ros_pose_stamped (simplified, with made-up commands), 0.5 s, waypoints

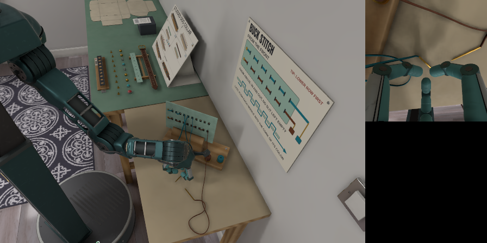R 239 -474 28, 0 0 -100, -98 -22 0, 16, tips 0 -16 137, 14 8 136, -14 8 137. Base. Camera -194 -753 889, 56 37 -74, 59 -81 4
pose: {position: {x: 0.2390, y: -0.4741, z: 0.0280}, orientation: {x: 0.780, y: -0.626, z: -0.001, w: 0.000}}
gripper: {position: 0.0158}
thumb: {thumb_x: 0.0000, thumb_y: -0.0160, thumb_z: 0.1368}
index: {index_x: 0.0140, index_y: 0.0081, index_z: 0.1365}
middle: {middle_x: -0.0143, middle_y: 0.0083, middle_z: 0.1366}
base: {forward: 0.0000, left: 0.0000, turn_left: 0.000}

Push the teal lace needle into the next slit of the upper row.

pose: {position: {x: 0.2426, y: -0.4750, z: 0.0105}, orientation: {x: 0.834, y: -0.552, z: 0.000, w: 0.000}}
gripper: {position: 0.0163}
thumb: {thumb_x: 0.0000, thumb_y: -0.0162, thumb_z: 0.1369}
index: {index_x: 0.0138, index_y: 0.0083, index_z: 0.1369}
middle: {middle_x: -0.0146, middle_y: 0.0083, middle_z: 0.1369}
base: {forward: -0.0001, left: 0.0000, turn_left: -0.001}
